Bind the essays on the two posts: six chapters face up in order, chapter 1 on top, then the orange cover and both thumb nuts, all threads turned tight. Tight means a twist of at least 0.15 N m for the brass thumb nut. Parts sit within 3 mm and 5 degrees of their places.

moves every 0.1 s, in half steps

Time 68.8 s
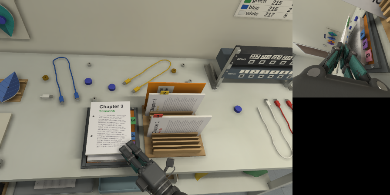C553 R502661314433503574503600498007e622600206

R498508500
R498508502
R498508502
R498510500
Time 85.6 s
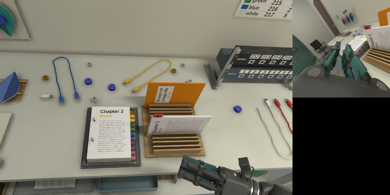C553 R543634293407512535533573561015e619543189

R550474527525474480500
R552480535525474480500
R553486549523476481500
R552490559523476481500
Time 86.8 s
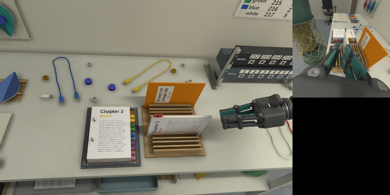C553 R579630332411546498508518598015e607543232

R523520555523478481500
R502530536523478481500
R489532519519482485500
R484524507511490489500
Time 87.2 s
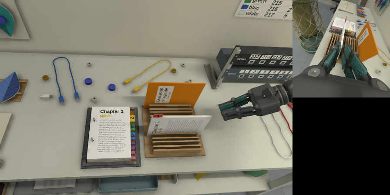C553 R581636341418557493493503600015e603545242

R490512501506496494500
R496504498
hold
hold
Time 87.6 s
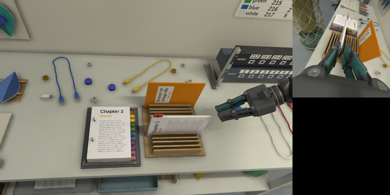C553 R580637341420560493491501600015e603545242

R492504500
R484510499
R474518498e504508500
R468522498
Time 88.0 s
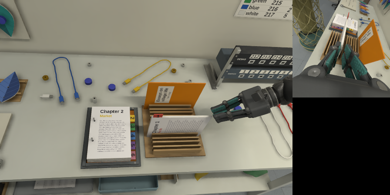C553 R576640341420560493492501600015e603545242

R466524496
R468522496
R472518498
R480514499
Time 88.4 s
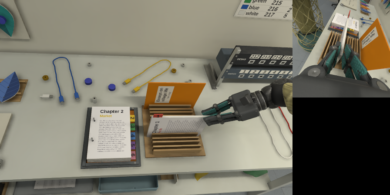C553 R570644340420560493492501600015e603546243

R488508499
hold
hold
R500500500500500500485
hold
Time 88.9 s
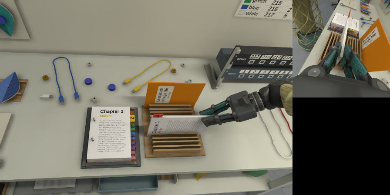C553 R569645340420560493492501600014e603546243

hold
hold
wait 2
R500488500
R500476500
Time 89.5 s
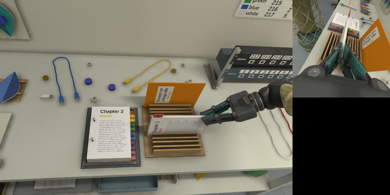C553 R569645340420560493492501600007e603546243

R498464500
R498458500
R498456502
R498458500498500502500
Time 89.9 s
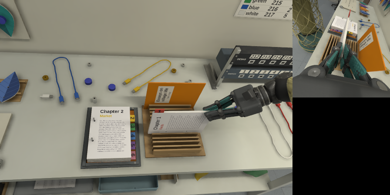C553 R569637340420560493492501600007e602541241

R490452497494504506500
R479452491491510511500e505482478
R465466486485516515500e508490475
R457488481479520519500e511500479
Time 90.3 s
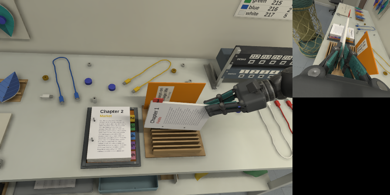C553 R565628338416555495499507600007e602536237

R451502479475522522500e513510483
R451506481475522522500e515512483
R451508481477522519500e515512481
R451508479477522519500
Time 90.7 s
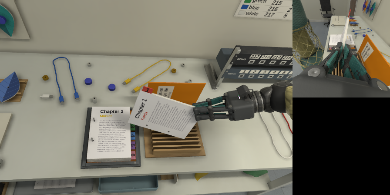C553 R554629334409541501513525596007e605538233

R451508479477522521500
R451506481477522521500
R451508481475522522500
R451508481475522522500
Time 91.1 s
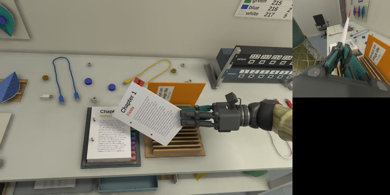C553 R543631330405528511523545587007e607540229

R451508481477522521500
R451508481477522519500
R451508479477522519500
R453508479477522521500
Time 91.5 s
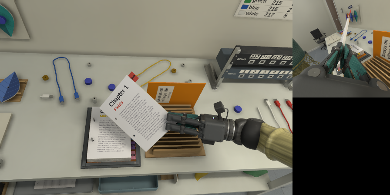C553 R534632327404519521528560575007e611543224

R453508481477522521500
R453508481477522521500
R451506481477522519500
R451508479477522519500
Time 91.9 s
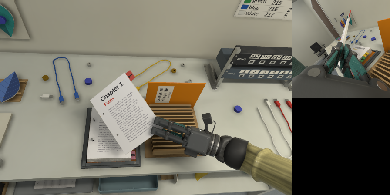C553 R522634322408509537529578555007e614549219

R453508481477522521500
R453508481477522521500e524558468
R453510481477522521500
R453510479477522521500
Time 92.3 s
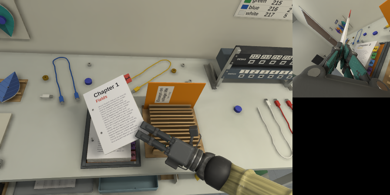C553 R513636319413504550526589538007e619560213

R457516481477522521500
R461524484479522519500
R469536488479522519500
R479550491479522521500
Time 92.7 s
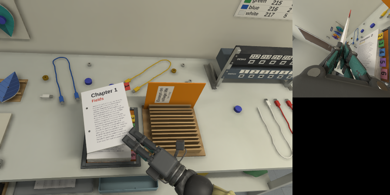C553 R504641315424502565515598515007e623578206

R490564495479522519500
R496570498481520517500
R500562500487514513500
R500548502493508508500
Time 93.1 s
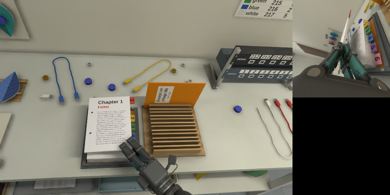C553 R502653314433503574505600501007e623595205

R498534500
R498526500
R500514500
hold
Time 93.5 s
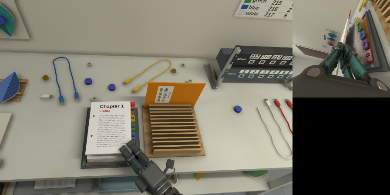C553 R502661314434503575503600498007e622599206

hold
hold
R498502500502500502500
R498506502
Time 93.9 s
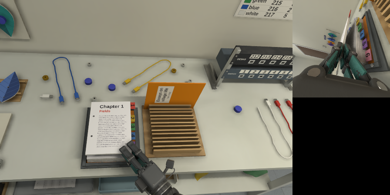C553 R502661314434502576502600499007e622599206

R498510502502498500500
R496510500502498498500
R496508500500500494500
R498506500499500490500
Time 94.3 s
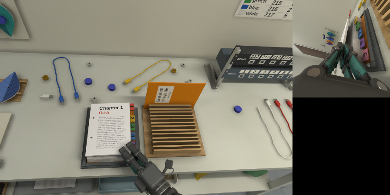C553 R502663314434505575506600498007e622600207

hold
hold
hold
R500498500500500498510
R498500500500500498508
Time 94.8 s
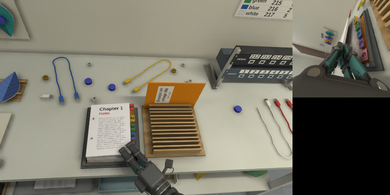C553 R502663314434507575508600498007e622598207

hold
hold
R500498500
hold
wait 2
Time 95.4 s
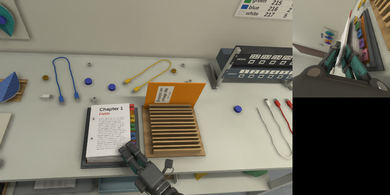C553 R502663314434507575509600498015e622598207

R508500494
R517500487
R527498478
R532498472
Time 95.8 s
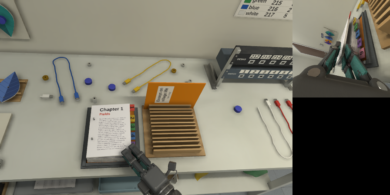C553 R505663312434507575509600498015e623597203

R534496470502498500500
R532488468504496498500
R532470464511490491500
R532452460517482485500
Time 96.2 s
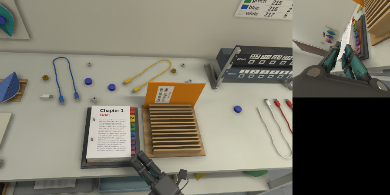C553 R513660304432506573511599503015e625590193

R536444470521478483500
R539442486523476481500
R542446501525476480500
R545448513525476480500
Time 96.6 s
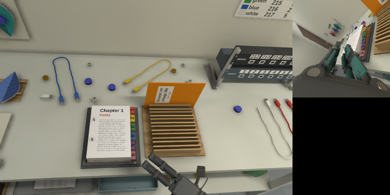C553 R521648300422504562523595522015e625571190

R547448517525474480500
R549448519525474480500
R547450521523476481500
R548452523523476483500
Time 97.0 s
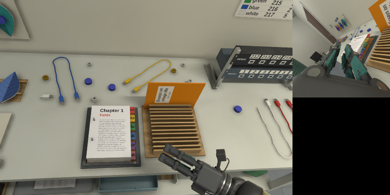C553 R531639303413506550529587541015e621554194

R550454527525476482500
R550458533525476480500
R549462539525476480500
R549466545525476480500
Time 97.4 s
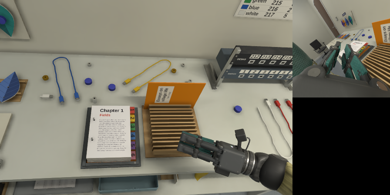C553 R543629310406512533532571563015e617544201

R549472555525476482500
R550478563523478483500
R551488575523478483500
R551492585525478480500
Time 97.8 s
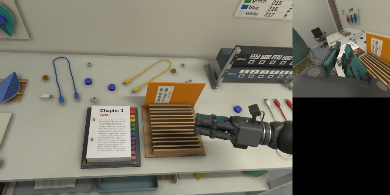C553 R555624323404520519528554579015e613541214

R552498591523478483500e475520590
R552502593523478483500e474530592
R552504595523478483500e468532594
R550502597523480483500e462534599
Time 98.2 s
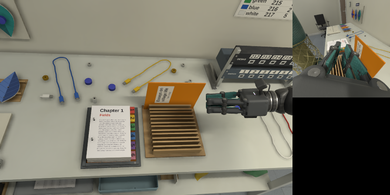C553 R567624343405531507519536591015e607546235

R550502597523480483500e458540597
R550504595525480482500e454550599
R548506591523480483500e448556597
R541508584523480483500
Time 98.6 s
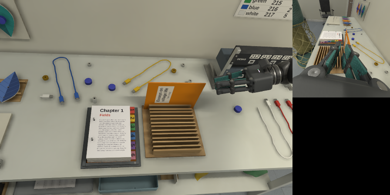C553 R577625360409541500509520598015e597557256

R520518565523480483500
R499530544523480483500
R485532521517484485500
R484526507511490491500
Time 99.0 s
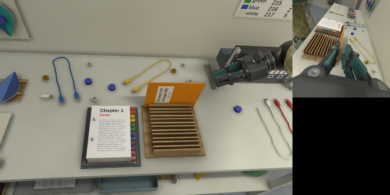C553 R580630373416554493494503600015e588564268

R492512500506496496500
R496504498
R498500500
hold
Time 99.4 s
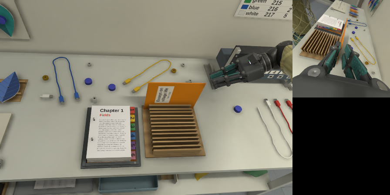C553 R579632373417555493492501600015e588563268

R498502500
R492506498
R484510499502500500500
R474514500
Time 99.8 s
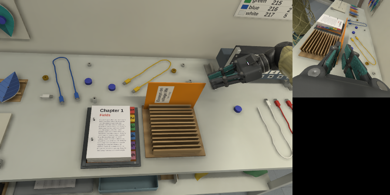C553 R577633373417555493492501600015e588563268

R468520498
R466522496
R466522496
R472518498
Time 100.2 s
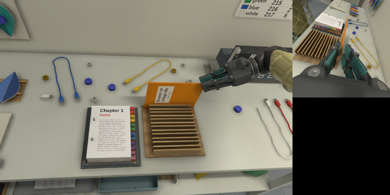C553 R571637372417555493492500600015e589562267

R480512499
R490506501
hold
hold
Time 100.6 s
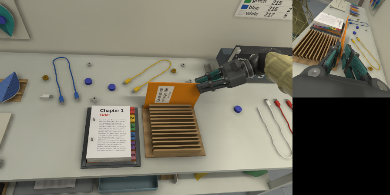C553 R567639372417556493492500600015e589561268

R498498498500500500485
hold
hold
R500500500
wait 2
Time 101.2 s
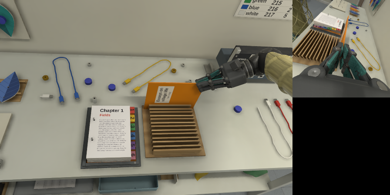C553 R567639372417555493492500600004e589561267

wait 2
R500490500
R500478500
R500464500
R498460500
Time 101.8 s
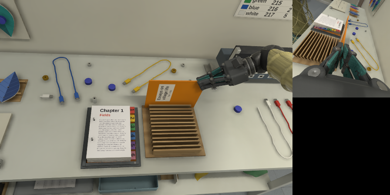C553 R567636372417556493492500600004e589558267

R498458500
R498456500498500502500e503486492
R492452493494504506500
R483454483491508509500
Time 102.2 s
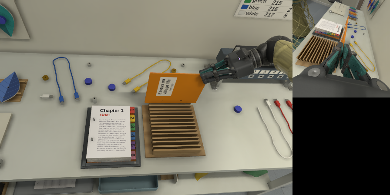C553 R567627372417555493492501600004e589554264

R470470470485514515500
R459490460479520519500
R455508457477522521500
R457512457477522521500
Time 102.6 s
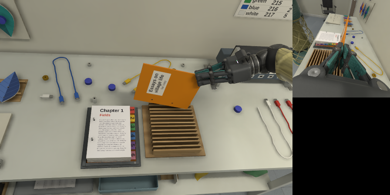C553 R559623364410543498505515599004e595549256

R455512457475522520500
R455512457475522520500
R455514457475522522500
R457514457475522522500
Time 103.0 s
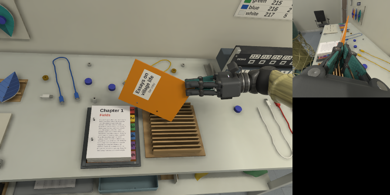C553 R549626355405530507518534592004e601547246

R457512457475522520500
R457512457477522519500e531508450
R455512457477522521500
R457514457475522522500
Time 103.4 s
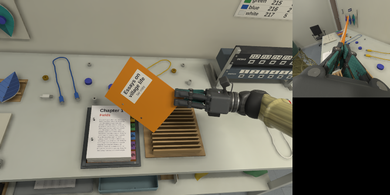C553 R539628345404518519526553581004e607549236

R457514457475522520500
R457514457477522519500
R455512457477522521500
R457514457475522522500
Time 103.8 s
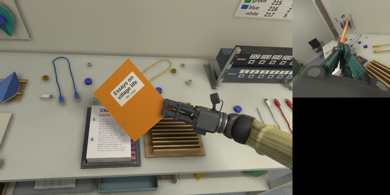C553 R530631336406508533529570565004e612552226

R457514457475522520500
R457512457477522519500
R457512457477522519500
R459514456477522521500
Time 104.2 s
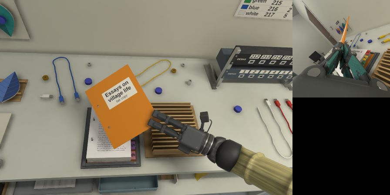C553 R521634327412503548528585546004e618558216

R457514457477522521500
R457514459477522519500
R461518460477520519500
R466526464477520521500e521590447
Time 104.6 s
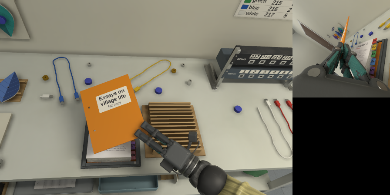C553 R513637319420501561522593528004e623571205

R474540474477522521500e515602453
R483554481477522519500e506598468
R489566491479522519500e501590482
R496570498481520517500
